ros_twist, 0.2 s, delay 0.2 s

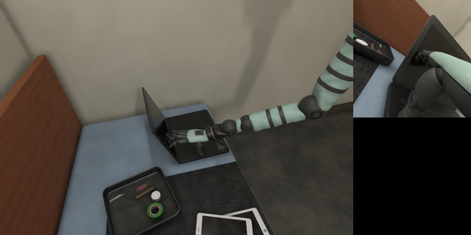R 553 218 57, 48 23 -85, 77 37 53, 96, tips 16 -38 106, 28 127 108, 5 134 105, -19 133 102, -45 125 82. Base. Camera 246 802 828, 38 -66 -65, -90 -42 -9

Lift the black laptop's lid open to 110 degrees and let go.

twist: {linear: {x: -0.045, y: -0.029, z: 0.083}, angular: {x: 0.03, y: -0.08, z: 0.01}}
gripper: {position: 0.096}
thumb: {thumb_x: -0.002, thumb_y: 0.036, thumb_z: 0.043}
index: {index_x: 0.002, index_y: 0.012, index_z: -0.008}
middle: {middle_x: 0.000, middle_y: 0.000, middle_z: 0.000}
ring: {ring_x: 0.000, ring_y: 0.000, ring_z: 0.000}
little: {little_x: 0.000, little_y: 0.000, little_z: 0.000}
cmd_vel: {linear: {x: 0.000, y: 0.000}, angular: {z: 0.00}}
